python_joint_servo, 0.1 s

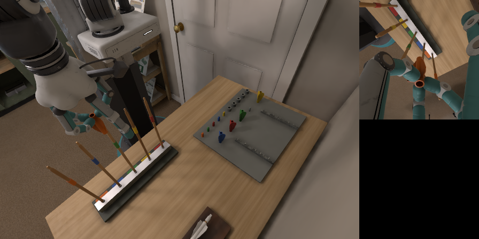R joints 33 30 80 0 75 59, 546 -319 431, -8 4 -100, -4 -100 -4, 9, tips 0 -12 132, 89 -29 145, 8 11 132, -8 10 133, -90 -29 144. Torso joints 829. Base. Camera 889 -357 718, -50 41 -76, 72 68 -11
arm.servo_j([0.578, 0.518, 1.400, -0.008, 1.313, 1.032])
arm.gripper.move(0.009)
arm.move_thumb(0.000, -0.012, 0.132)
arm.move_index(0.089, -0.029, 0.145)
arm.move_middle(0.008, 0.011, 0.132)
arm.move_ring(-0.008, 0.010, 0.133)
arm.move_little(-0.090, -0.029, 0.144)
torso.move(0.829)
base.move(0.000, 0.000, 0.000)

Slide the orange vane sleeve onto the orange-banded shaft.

arm.servo_j([0.684, 0.544, 1.342, -0.006, 1.317, 0.921])
arm.gripper.move(0.000)
arm.move_thumb(0.000, -0.008, 0.130)
arm.move_index(0.090, -0.029, 0.145)
arm.move_middle(0.005, 0.009, 0.130)
arm.move_ring(-0.004, 0.008, 0.130)
arm.move_little(-0.090, -0.030, 0.145)
